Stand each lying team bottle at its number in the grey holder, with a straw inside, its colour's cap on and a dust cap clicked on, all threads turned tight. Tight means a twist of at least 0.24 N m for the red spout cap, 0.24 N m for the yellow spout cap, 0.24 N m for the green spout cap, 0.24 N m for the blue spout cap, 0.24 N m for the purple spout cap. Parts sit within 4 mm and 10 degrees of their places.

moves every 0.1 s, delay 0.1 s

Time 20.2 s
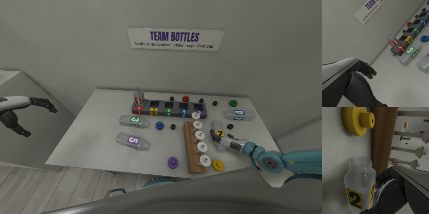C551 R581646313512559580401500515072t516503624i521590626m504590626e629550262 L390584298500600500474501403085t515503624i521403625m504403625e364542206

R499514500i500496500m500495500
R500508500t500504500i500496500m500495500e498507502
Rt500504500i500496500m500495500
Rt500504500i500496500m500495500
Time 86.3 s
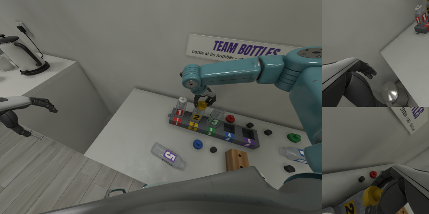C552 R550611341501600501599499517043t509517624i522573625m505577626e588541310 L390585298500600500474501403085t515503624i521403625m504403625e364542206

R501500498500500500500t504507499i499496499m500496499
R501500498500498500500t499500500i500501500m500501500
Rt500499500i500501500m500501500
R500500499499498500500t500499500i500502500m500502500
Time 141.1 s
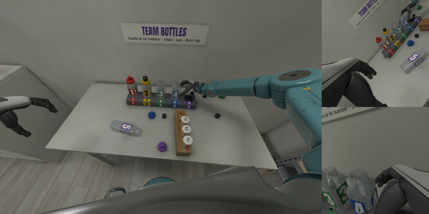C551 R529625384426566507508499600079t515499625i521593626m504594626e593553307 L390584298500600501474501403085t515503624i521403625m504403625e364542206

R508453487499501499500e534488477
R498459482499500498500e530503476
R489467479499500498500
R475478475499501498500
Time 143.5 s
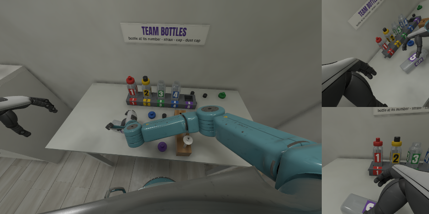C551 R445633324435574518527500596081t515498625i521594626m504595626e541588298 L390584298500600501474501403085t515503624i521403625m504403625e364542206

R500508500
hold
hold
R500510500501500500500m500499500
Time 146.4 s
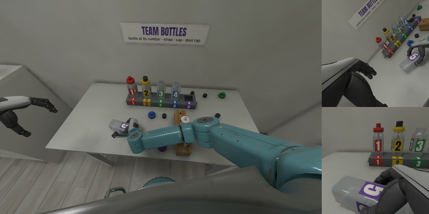C551 R445643324435574518527499596050t515510625i521575626m504575626e540590295 L390584298500600501474501403085t515503624i521403625m504403625e364542206

R501472500501499499500e504490510
R500490500
hold
hold
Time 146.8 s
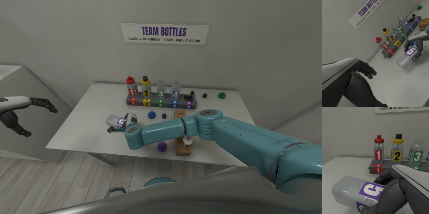C551 R445634325436575518525498597050t515510625i521575626m504575626e541588298 L390585298500600500474501403085t515503624i521403625m504403625e364542206

R501477501501497498500
R503454502503493495500e507478519
R505445504504489492500e509468525
R506447505505487490500e510465524
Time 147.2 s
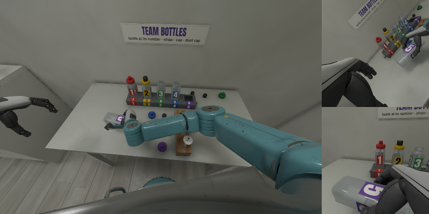C551 R446624325438576517521495598050t515510625i521575626m504575626e542584302 L390584298500600501474501403085t515503624i521403625m504403625e364542206

R508448506506486490500e511463522
R510451507506486489500e512461520
R514453510506487489500e515461517
R517455512506487488500e519461514
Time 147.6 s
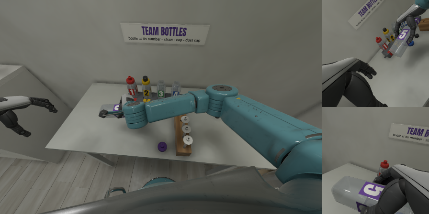C551 R450602327447584512499486599050t515510625i521575626m504575626e547568311 L390584298500600501474501403085t515503624i521403625m504403625e364542206

R522459515507487488500e523462511
R527464518507487488500e529464508
R532472521506487488500e533469504
R536479523507487488500e537474500
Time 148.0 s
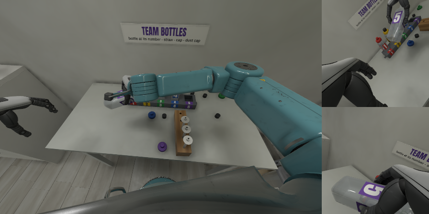C551 R460585334461591512477478595050t515510625i521575626m504575626e557552317 L390585298500600501474501403085t515503624i521403625m504403625e364542206

R539485524507488488500e538477497
R540489525507488487500e536480495
R540490525508488487500e536483492
R541490524508489488500e533485490
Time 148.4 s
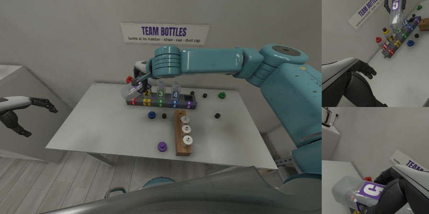C551 R476578344476596516456475586050t515510625i521575626m504575626e573541316 L390584298500600501474501403085t515503624i521403625m504403625e364542206

R541489523508489488500e533484488
R542491523509489487500
R542490523509489487500
R542491522509489488500
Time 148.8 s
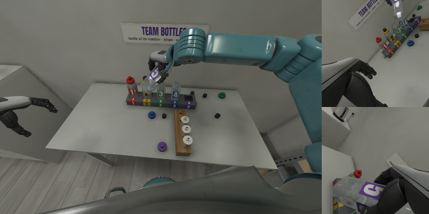C551 R497573356492596526435475572050t515510625i521575626m504575626e590534309 L390585298500600501474501403085t515503624i521403625m504403625e364542206

R542490522509488488500
R543491522510488488500
R543491521510489488500
R543495520510489489500e522495483
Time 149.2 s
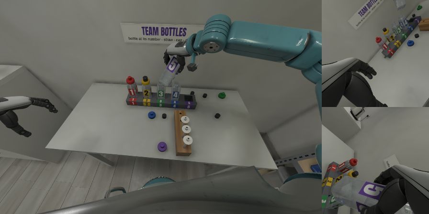C551 R516569366502592539420478556050t515510625i521575626m504575626e601532302 L390585298500600501474501403085t515503624i521403625m504403625e364542206

R543502520510488489500
R541511520510488489500
R537523518511488489500
R531533515511488490500
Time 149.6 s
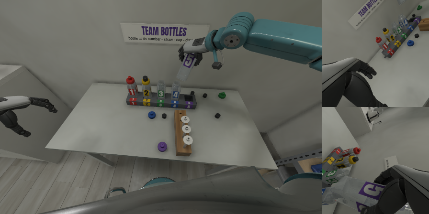C551 R534571375508584553409485538050t515510625i521575626m504575626e609534296 L390584298500600501474501403085t515503624i521403625m504403625e364542206

R525541511511488490500
R519546508510488490500
R514550506509488491500
R510553504508490493500e499515500
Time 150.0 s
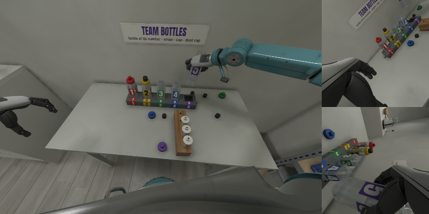C551 R544589380509574567402494519050t515510625i521575626m504575626e612541294 L390584298500600501474501403085t515503624i521403625m504403625e364542206

R507554503507492495500m501489497e495515504
R505552502505494496500
R502545501
R500533500501499499500
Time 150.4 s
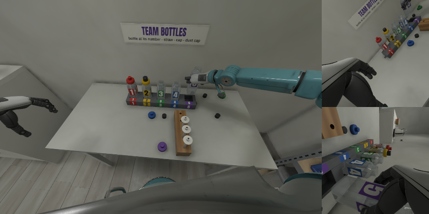C551 R547609382506567574400499509050t515510625i521575626m504575626e610547295 L390585298500600500474501403085t515503624i521403625m504403625e364542206

R500518499
hold
hold
hold
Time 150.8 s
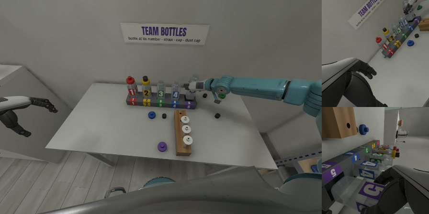C551 R547618382506566575400500508050t515510625i522575626m504575626e608552296 L390584298500600501474501403085t515503624i521403625m504403625e364542206

R498501500
R497503500
R498507500501499500500
R499511500
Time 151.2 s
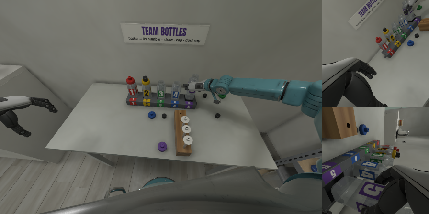C551 R546620382505566575400500507050t515510625i522575626m504575626e608554296 L390584298500600501474501403085t515503624i521403625m504403625e364542206

R500516499
R500519500
R500521500
R500521500
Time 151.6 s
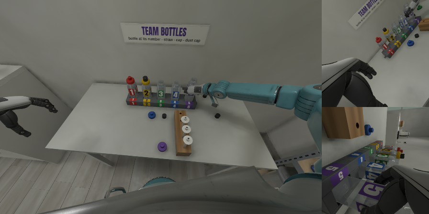C551 R546628382505566575400500507050t515510625i522575626m504575626e606558296 L390584298500600500474501403085t515503624i521403625m504403625e364542206

R500517500
R500512500
R500506500
hold
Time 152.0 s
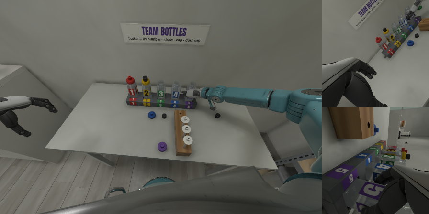C551 R546633382505566575400500507050t515510625i522575626m504575626e604561297 L390584298500600501474501403085t515503624i521403625m504403625e364542206

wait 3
R501501500
hold
hold
R501500500t502520498i499488498m500492498
R500499500t501507500i499496500m500497500
R500499500t500499500i500501500m500501500
